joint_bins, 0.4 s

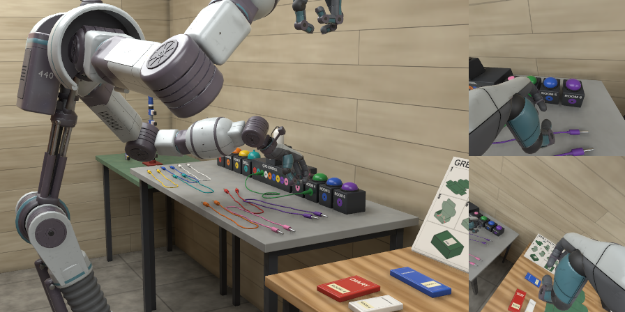R joints 7 82 50 120 88 -99 24, 453 -526 591, 0 0 -100, 100 0 0, 10, tips 24 37 133, 26 80 135, 9 54 93. L joints 53 26 -54 97 15 -71 91, 768 3 94, 18 -42 -89, -89 -45 3, 10, tips 24 -36 134, 26 -80 135, 9 -55 93. Torso joints 541. Base. Camera -356 -1677 553, 45 88 -17, 89 -46 -1

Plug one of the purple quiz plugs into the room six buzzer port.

128 128 128 128 128 128 128 21 128 128 128 128 128 128 128 128 128 132 131 123 126 140 148 106 21 128 128 128 128 128 128 128 128 128 128 128 128 128
